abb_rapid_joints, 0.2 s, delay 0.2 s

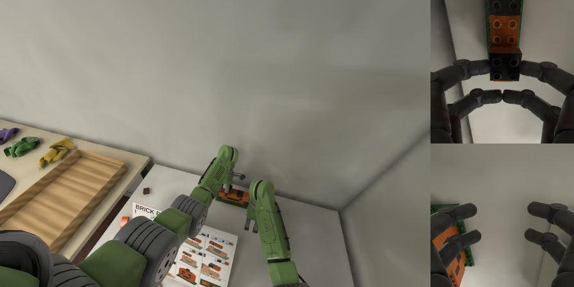R joints -12 -5 28 80 135 127 -23, 462 -115 830, 0 0 -100, -98 18 -1, 55, tips 18 -35 136, 18 36 135, -18 35 135, -18 -35 135. L joints -19 45 -7 52 145 109 153, 609 21 843, 0 0 -100, -98 17 0, 26, tips 19 23 131, 18 -19 132, -18 -7 127, -18 8 127. Torso joints 778. Base. Camera 116 10 1629, 72 9 -69, 13 -99 0
T_ROB_R: MoveAbsJ [-12.4,-5.4,27.7,79.8,134.7,127.1,-22.7], vmax, fine, tool0;
T_ROB_R: g_MoveTo 55.0;
T_ROB_R: Set_thumb [18.2,-35.3,135.7];
T_ROB_R: Set_index [18.4,35.7,135.0];
T_ROB_R: Set_middle [-18.4,35.3,135.3];
T_ROB_R: Set_ring [-18.4,-34.8,134.8];
T_ROB_L: MoveAbsJ [-18.5,44.9,-6.9,51.6,145.0,108.9,153.5], vmax, fine, tool0;
T_ROB_L: g_MoveTo 26.2;
T_ROB_L: Set_thumb [18.5,23.4,131.4];
T_ROB_L: Set_index [18.4,-18.7,131.7];
T_ROB_L: Set_middle [-18.4,-6.9,127.2];
T_ROB_L: Set_ring [-18.4,7.9,127.4];
Set_torso [777.5];
Set_base [0.0,0.0,0.0];

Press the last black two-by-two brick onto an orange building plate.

T_ROB_R: g_MoveTo 55.2;
T_ROB_R: Set_thumb [18.2,-35.1,134.8];
T_ROB_R: Set_index [18.4,35.9,134.8];
T_ROB_R: Set_middle [-18.4,35.2,134.9];
T_ROB_R: Set_ring [-18.4,-34.3,134.7];
T_ROB_L: MoveAbsJ [-18.3,44.9,-6.9,51.7,145.0,109.0,153.4], vmax, fine, tool0;
T_ROB_L: g_MoveTo 11.0;
T_ROB_L: Set_thumb [18.9,16.0,128.3];
T_ROB_L: Set_index [18.4,-6.8,126.6];
T_ROB_L: Set_middle [-18.4,-7.3,126.7];
T_ROB_L: Set_ring [-18.4,7.5,126.6];
Set_base [0.0,-0.1,0.0];
